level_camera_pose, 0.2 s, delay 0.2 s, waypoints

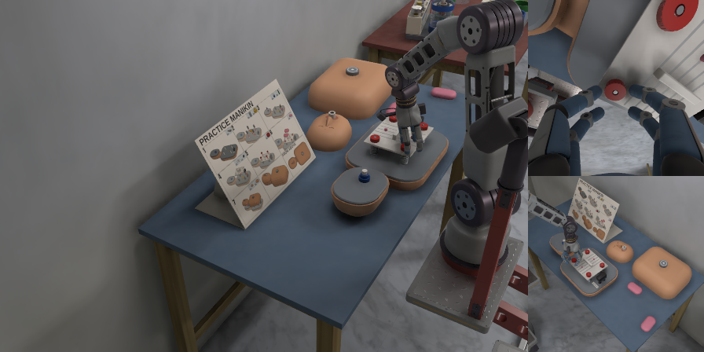R 409 989 1460, 20 98 1, 0 -1 100, 37, tips 18 -27 146, 18 26 147, -18 26 146, -18 -26 147. Base. Camera 1108, -3 60 80, 100 5 0
R602747615520598501500499600037t500500500i500500500m500500500r500500500 B500500500

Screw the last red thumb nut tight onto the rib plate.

R601747618512598517420499560037i500501500 B500499500
